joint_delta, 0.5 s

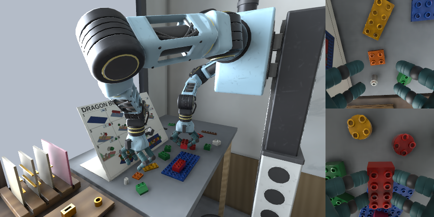R joints 63 12 -111 108 -125 75 86, 261 17 36, 0 0 -100, -95 -32 0, 25, tips 19 -19 108, 19 22 110, -19 21 109, -19 -20 109. L joints 80 69 -122 121 -119 58 -123, 329 280 51, 0 0 -100, -100 8 0, 40, tips 19 28 113, 19 -28 112, -19 -28 113, -19 28 112. Torso joints 755. Base. Camera -44 688 421, 52 -81 -26, -84 -54 0

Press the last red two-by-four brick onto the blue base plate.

R403370532418451565768485t500509495i500483489m500484489r500513492 L500498500499501500501499t500500500i500499501m500500500r500501500 B500500500
